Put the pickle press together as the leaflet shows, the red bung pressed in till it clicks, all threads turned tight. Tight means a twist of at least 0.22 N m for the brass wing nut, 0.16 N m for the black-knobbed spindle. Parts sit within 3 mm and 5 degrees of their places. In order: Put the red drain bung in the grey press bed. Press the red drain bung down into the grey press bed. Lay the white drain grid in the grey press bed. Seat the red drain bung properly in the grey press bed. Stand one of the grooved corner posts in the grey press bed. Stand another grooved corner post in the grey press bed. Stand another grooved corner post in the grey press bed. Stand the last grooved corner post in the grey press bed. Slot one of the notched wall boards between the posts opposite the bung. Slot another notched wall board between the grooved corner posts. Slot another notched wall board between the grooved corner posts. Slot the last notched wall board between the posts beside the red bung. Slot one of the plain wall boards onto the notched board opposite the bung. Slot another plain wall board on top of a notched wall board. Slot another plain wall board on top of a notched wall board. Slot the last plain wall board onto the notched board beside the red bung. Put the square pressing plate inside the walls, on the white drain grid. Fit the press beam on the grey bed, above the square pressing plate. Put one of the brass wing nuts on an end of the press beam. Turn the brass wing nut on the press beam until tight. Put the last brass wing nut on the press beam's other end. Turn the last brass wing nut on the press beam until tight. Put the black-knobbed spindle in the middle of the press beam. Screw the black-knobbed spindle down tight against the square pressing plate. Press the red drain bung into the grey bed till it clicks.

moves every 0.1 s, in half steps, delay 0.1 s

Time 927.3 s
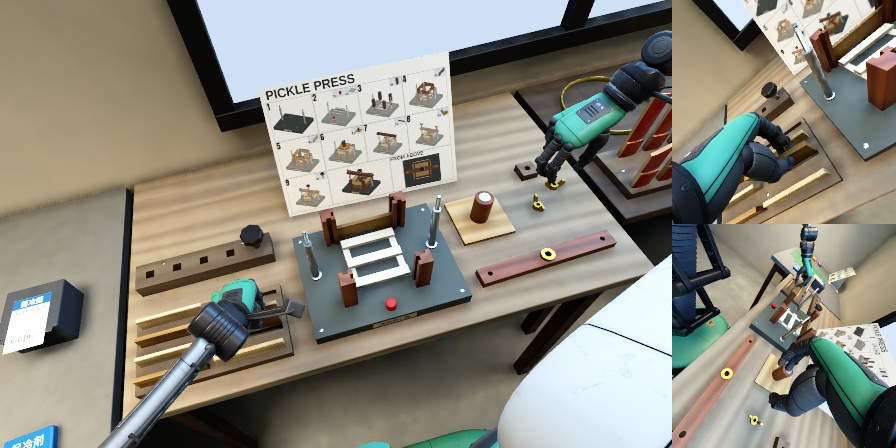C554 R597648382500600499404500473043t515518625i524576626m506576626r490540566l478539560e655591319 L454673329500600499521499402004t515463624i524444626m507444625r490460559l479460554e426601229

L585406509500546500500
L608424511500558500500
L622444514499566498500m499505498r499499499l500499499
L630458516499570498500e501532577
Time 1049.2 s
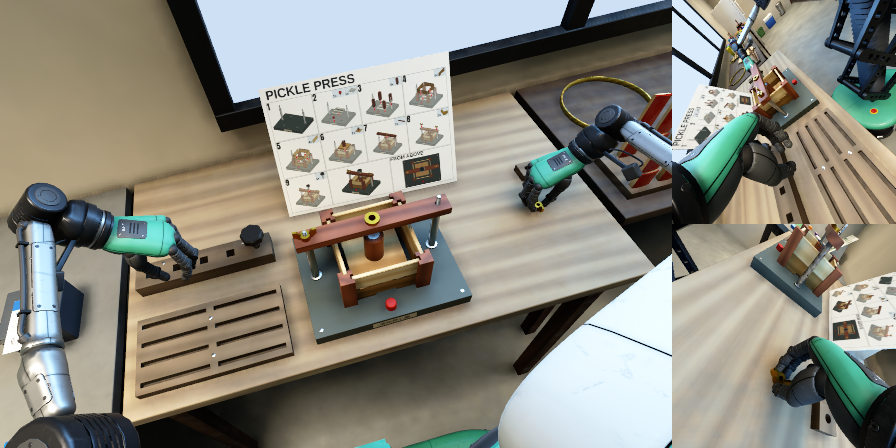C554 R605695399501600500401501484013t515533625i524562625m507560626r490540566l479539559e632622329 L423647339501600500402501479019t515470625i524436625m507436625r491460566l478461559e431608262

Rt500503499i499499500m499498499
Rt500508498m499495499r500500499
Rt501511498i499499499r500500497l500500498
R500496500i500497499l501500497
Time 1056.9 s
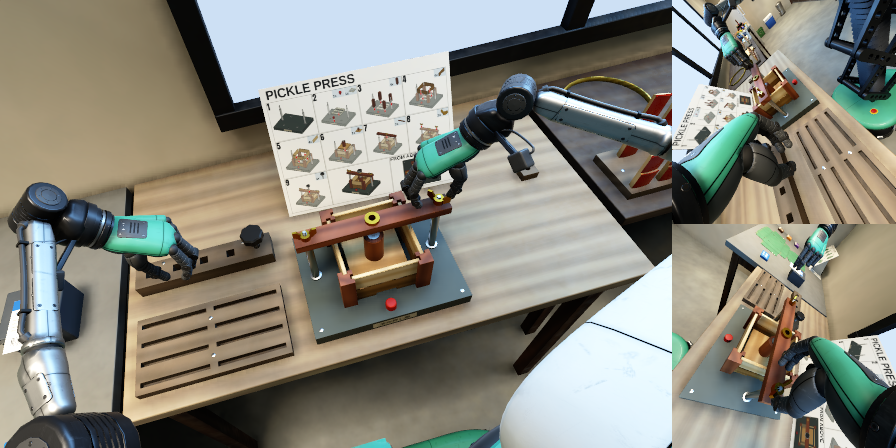C554 R537649371500600501400500495046t510515624i523576625m506577626r490540566l479539560e632607333 L423647339501600500402501479019t515470625i524436625m507436625r491460566l478461559e431608262

R460500492498506501500t506502500
R461498510498506501500t506504500
R469500522500506500500t504506500
R479498531500506500500t502508500
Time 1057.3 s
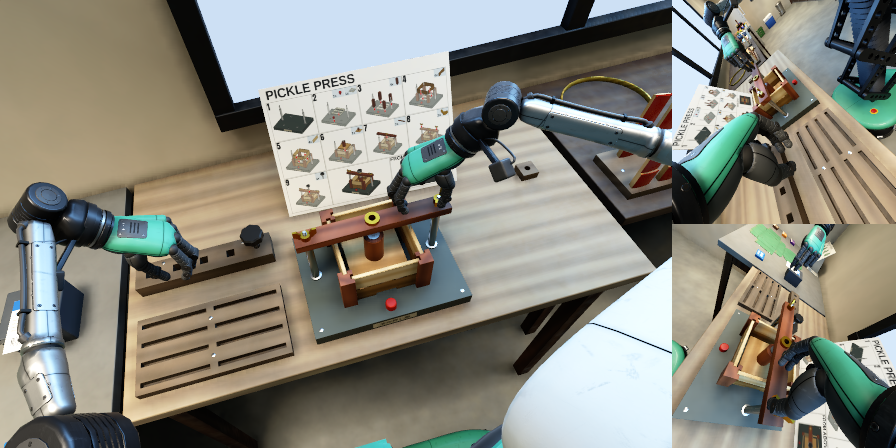C554 R530649369500600500400500499051t516511625i523576625m506577626r490540566l479539560e627607334 L424647339501600500402501479019t515470625i524436625m507436625r491460566l478461559e431608262

R491500539500506500500t499509500
R507500538501506502500t497509499
R522500536503506501500
R534500524502504499500t494503499
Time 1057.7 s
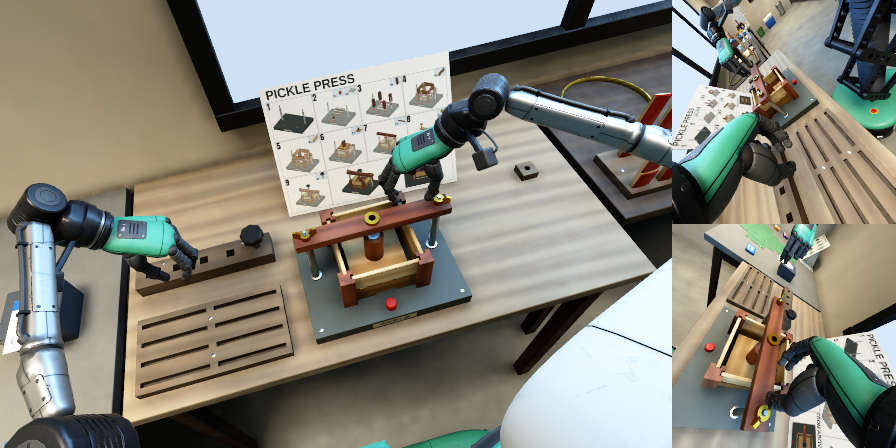C554 R528649376500600500400500503043t520519624i523576625m506577626r490540566l479539560e623607336 L423647338501600500402501479019t515470625i524436625m507436625r491460566l478461559e431608262

R540500511500504500500t494499500
R541502494500506500500t494496501
R535502481500506500500t496494501
R523502469500506500500t498492501
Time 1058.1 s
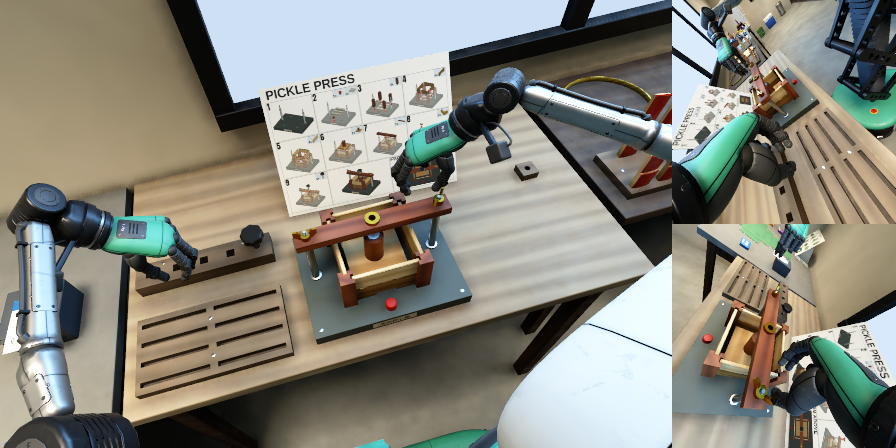C554 R534649378500600500400500507037t514525623i523576625m506577626r490540566l479539560e628607334 L423648339501600500402501479019t515470625i524436625m507436625r491460566l478461559e431608262

R510502463t500492501e528492492
R494500464500506500500t502493501e514492496
R478500469t504495501e498496501
R467498480498506501500t505497500
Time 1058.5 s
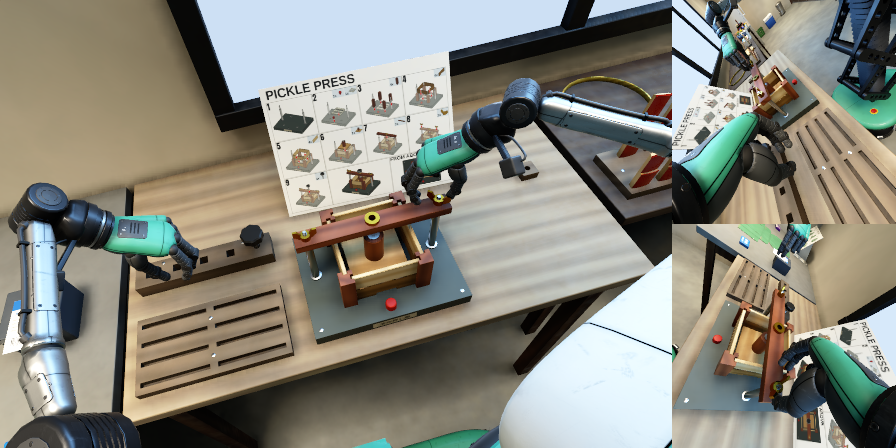C554 R537650372500600500401500511045t510517624i523576625m506577626r490540566l479539560e634606332 L424648339501600500402501479019t515470625i524436625m507436625r491460566l478461559e431609262

R461500491498506501500t506500500
R462498507500506500500t506503500
R466498521500506500500t505506500
R478498533500506500500t503507500
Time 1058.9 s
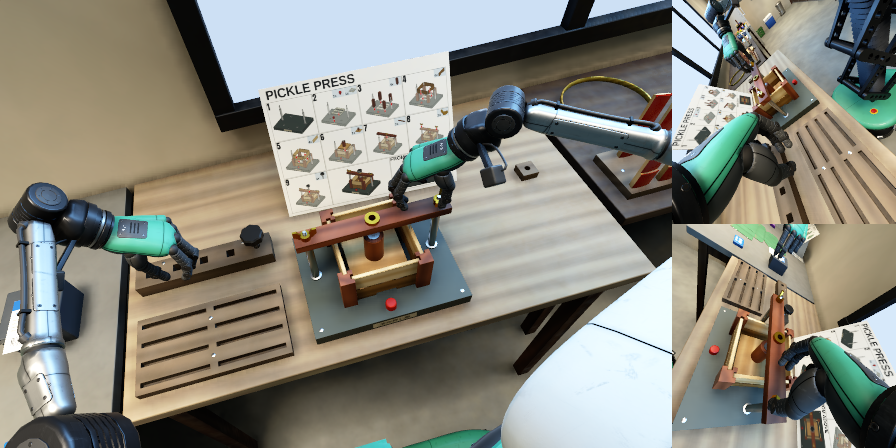C554 R530650370500600500401500515051t515510625i523576625m506577626r490540566l479539560e629606334 L424647339501600500402501479019t515470625i524436625m507436625r491460566l478461559e431608262

R494500539500506500500t501509499
R508500540503506501500t499509499
R521500534503506501500t497507499
R534500524500506500500t495504500
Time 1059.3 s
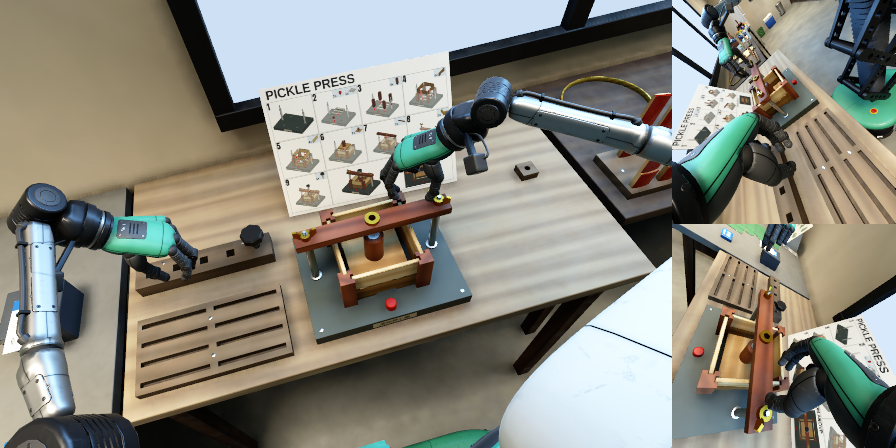C554 R528649377500600500402500519044t521517624i523576625m506577626r490540566l479539560e625606335 L423647339501600500402501479019t515470625i524436625m507436625r491460566l478461559e431608262

R541502510500506500500t494501500
R540502496500504500500t493498500
R535502481500504500500t494495500
R524502471500506500500t496492501e535492488
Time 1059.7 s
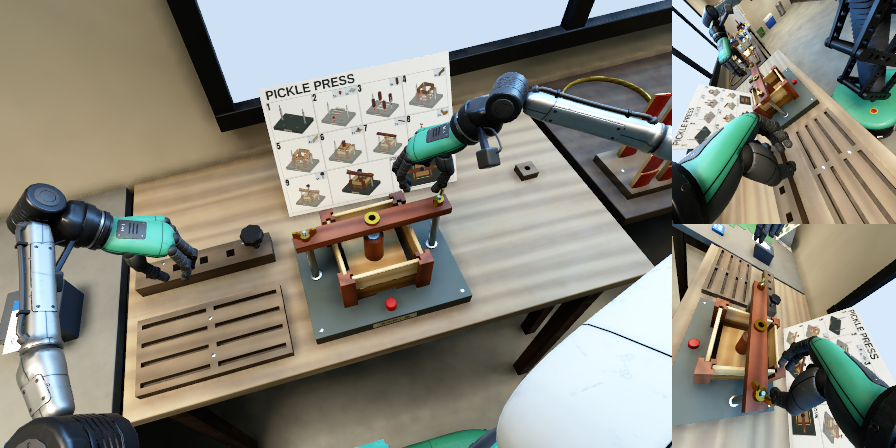C554 R534649379500600500403500523036t516525623i523576625m506577626r490540566l479539560e630606334 L423648339501600500402501479019t515470625i524436625m507436625r491460566l478461559e431608262

R510502463500506500500t499491501
R494500464500506500500t501492501
R480500468t503494501
R469498479500506500500t505496501
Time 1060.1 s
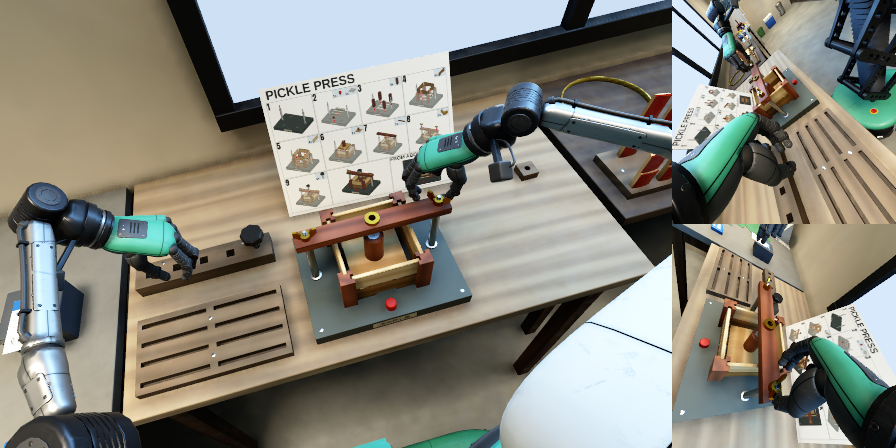C554 R537650373500600500404500527044t510518624i523576625m506577626r490540566l479539560e635605332 L424647339501600500402501479019t515470625i524436625m507436625r491460566l478461559e431608262

R463498493500506500500t506498501
R462500507500506500500t506501500
R468500520500506500500t506504500
R478500530500506500500t504507500
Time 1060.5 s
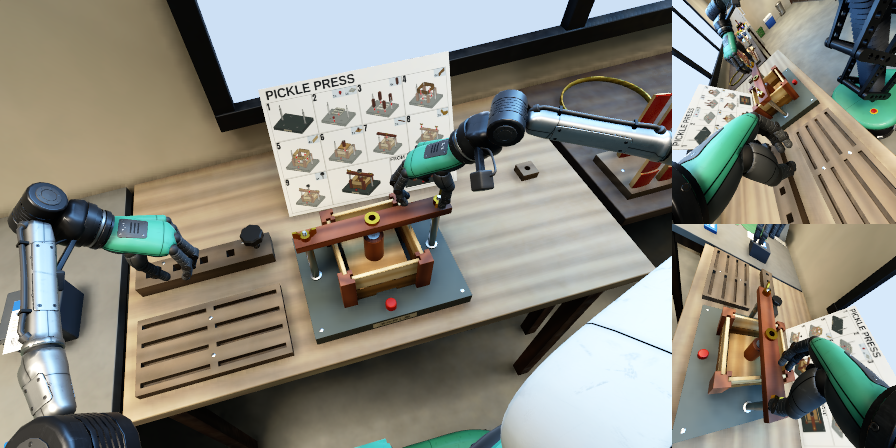C554 R531650372500600500405500531052t514510625i523576625m506577626r490540566l479539560e631605334 L424647339501600500402501479019t515470625i524436625m507436625r491460566l478461559e431608262

R491498539500506500500t502509500
R508500540500506500500t500510499
R521500534501506502500t497509499
R534500524501506502500
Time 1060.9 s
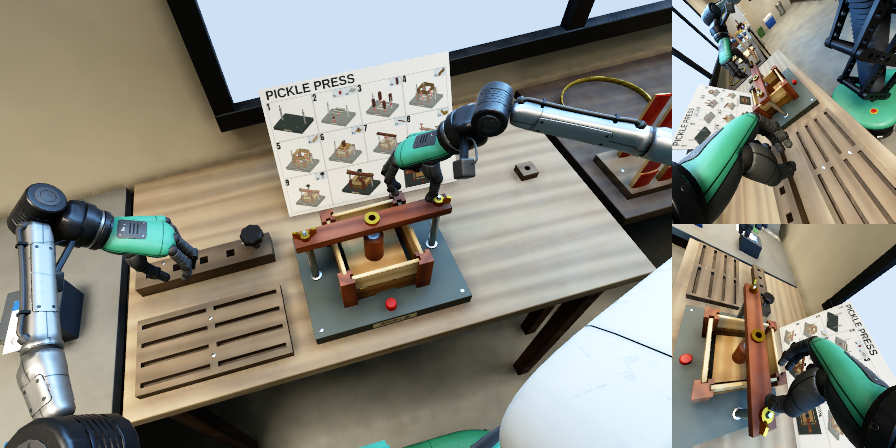C554 R528650378501600500406501535046t520516625i523576625m506577626r490540566l479539560e626605335 L423647339501600500402501479019t515470625i524436625m507436625r491460566l478461559e431608262

R541500513500506500500t494502499
R540502496t494499500
R535502481500504500500t494496500e537494487
R526502470500506500500t495493501e537490487
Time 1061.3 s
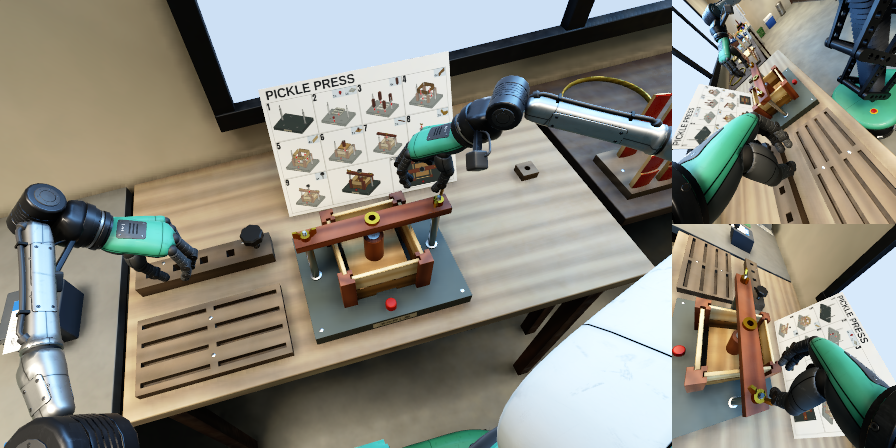C554 R535650381500600500408500539037t517525623i523576625m506577626r490540566l479539560e631605333 L423647339501600500402501479019t515470625i524436625m507436625r491460566l478461559e431608262

R513500464500506500500t497492501
R494502464500506500500t500491501
R476498473500506500500t502493501
R475498482t504495501
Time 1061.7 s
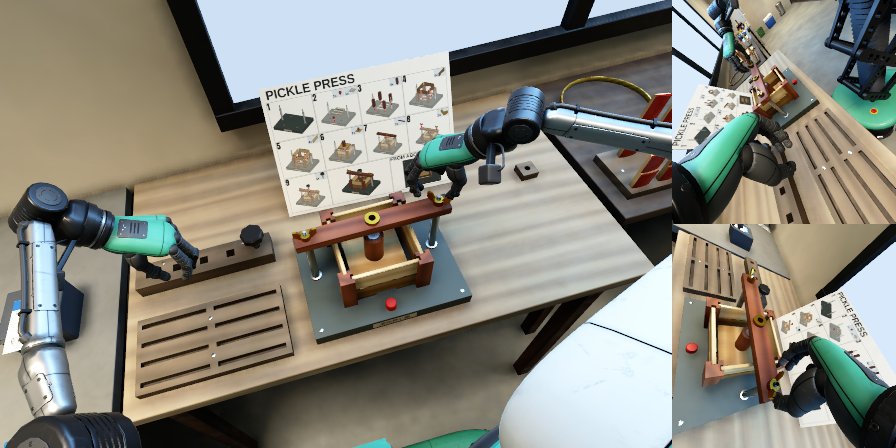C554 R538650374500600500410500543042t510519624i523576625m506577626r490540566l479539560e636604332 L424647339501600500402501479019t515470625i524436625m507436625r491460566l478461559e431608262

R485498491t506497501
R495500496t507500500
Rt506502500
Rt505503500
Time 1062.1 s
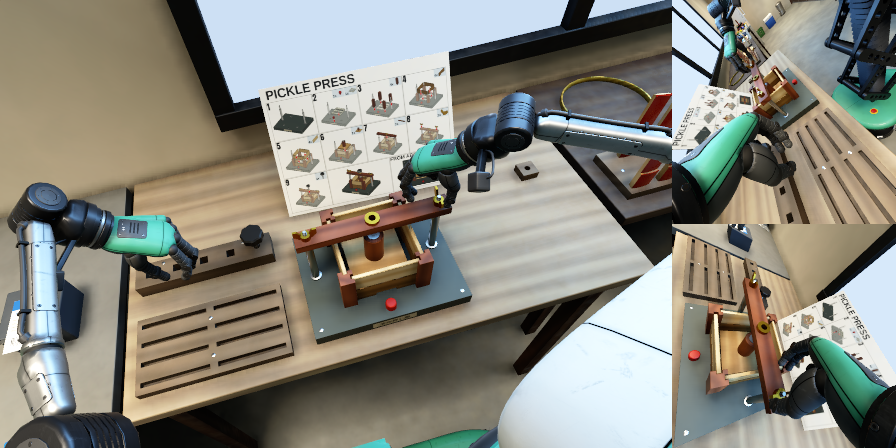C554 R534650372500600500410500544049t513512625i523576625m506577626r490540566l479539560e635604332 L423647339501600500402501479019t515470625i524436625m507436625r491460566l478461559e431608262

Rt504504500
R497498499t504505500
R489498497t503505500
R481498495t503505500
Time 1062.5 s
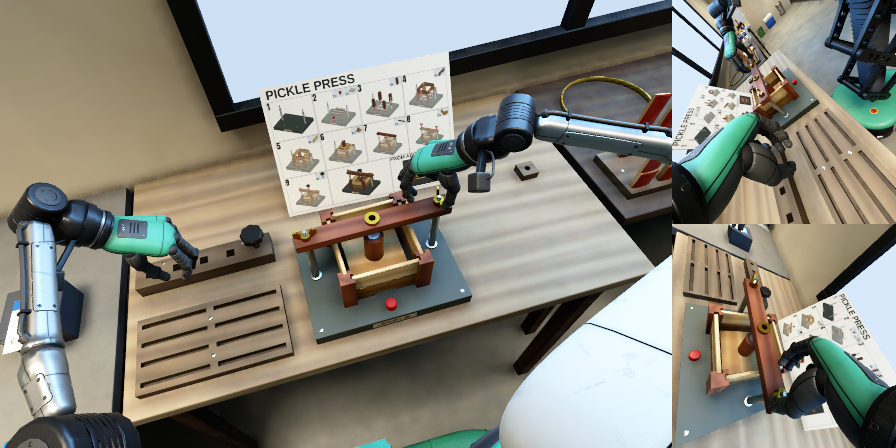C554 R534650372500600500410500544048t515514625i523576625m506577626r490540566l479539560e635604332 L423647339501600500402501479019t515470625i524436625m507436625r491460566l478461559e431608262

R475498501t503505500
R475500509t503506499
R477500516t502508499
R482498520
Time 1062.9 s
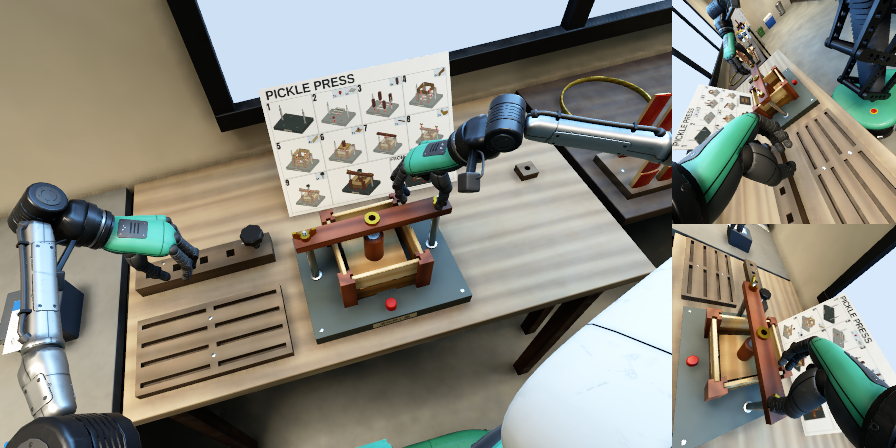C554 R531650373500600500410500544050t516512625i523576625m506577626r490540566l479539560e631604334 L424647339501600500402501479019t515470625i524436625m507436625r491460566l478461559e431608262

R488498522t501514499
R489498521t499517499
R490498518t496521499
Rt494524498
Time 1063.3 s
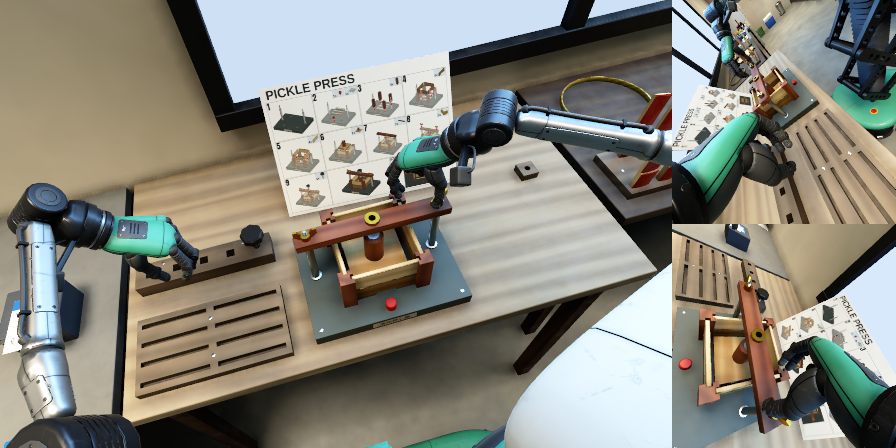C554 R529650375501600499410501544056t521506624i523576625m506577626r490540566l479539560e628605335 L424647338501600500402501479019t515470625i524436625m507436625r491460566l478461559e431608262

Rt493527497
Rt492529497
Rt491531496
Rt491533495
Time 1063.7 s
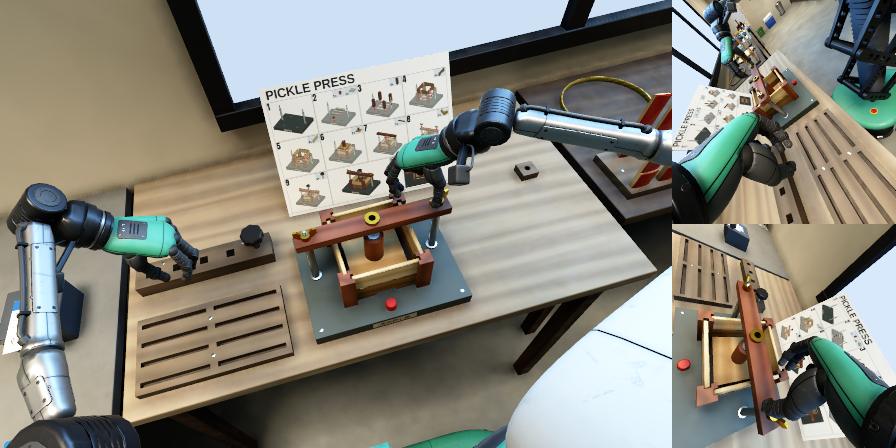C554 R529650376501600499410501544056t521506625i523576625m506577626r490540566l479539560e627605335 L424647338501600500402501479019t515470625i524436625m507436625r491460566l478461559e431608262

Rt490535494
R493498516t490536493
R490498518t490537493
Rt490537492
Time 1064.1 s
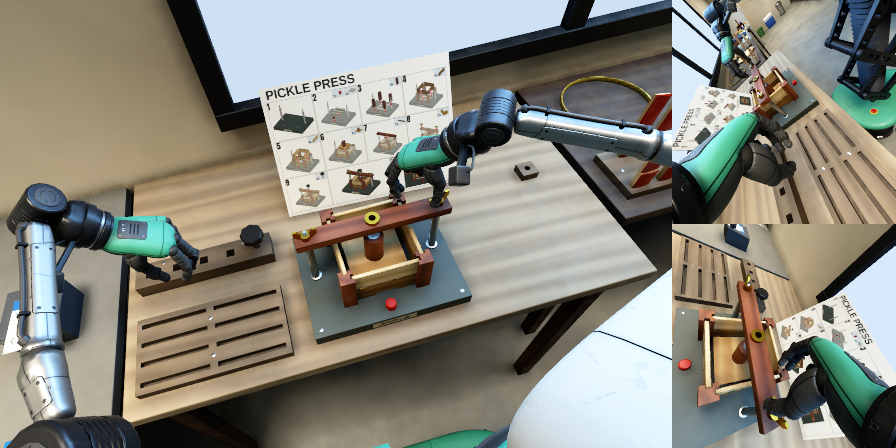C554 R529650375501600499410501545053t519509625i523576625m506577626r490540566l479539560e628605335 L424647338501600500402501479019t515470625i524436625m507436625r491460566l478461559e431608262

R488498519t489539491
Rt489540490
hold
R491498520t489540489
